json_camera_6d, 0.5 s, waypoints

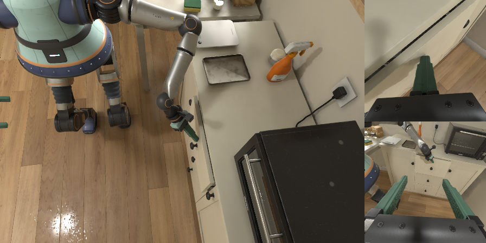R -523 -29 694, 90 -2 45, 24 86 -45, 80. L 57 72 1005, 53 64 55, -50 76 -40, 0. Camera 1104, 7 -42 -90
{"right": {"position": [-0.523, -0.029, 0.694], "rotation": [0.373, -0.512, -0.774, 0.244, 0.859, -0.450], "gripper": 0.080}, "left": {"position": [0.057, 0.072, 1.005], "rotation": [0.680, 0.060, -0.730, -0.502, 0.765, -0.404], "gripper": 0.000}}

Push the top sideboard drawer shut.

{"right": {"position": [-0.523, -0.029, 0.694], "rotation": [0.373, -0.512, -0.774, 0.245, 0.859, -0.450], "gripper": 0.080}, "left": {"position": [0.076, 0.070, 1.007], "rotation": [0.679, 0.053, -0.732, -0.493, 0.772, -0.401], "gripper": 0.000}}
